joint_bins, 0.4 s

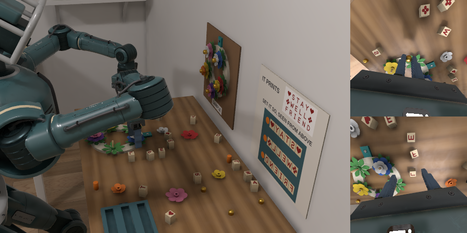R joints 111 19 -108 110 -77 73 -91, 388 -25 78, 5 1 -100, -6 -100 -2, 66. L joints 100 48 -98 106 96 -88 96, 447 201 78, 0 0 -100, 62 -79 0, 15. Torso joints 267. Base. Camera 28 -1060 753, 39 79 -48, 90 -43 1

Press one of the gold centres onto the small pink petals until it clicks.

136 182 112 143 129 132 124 153 130 126 134 192 129 129 145 22 127 128 128 128
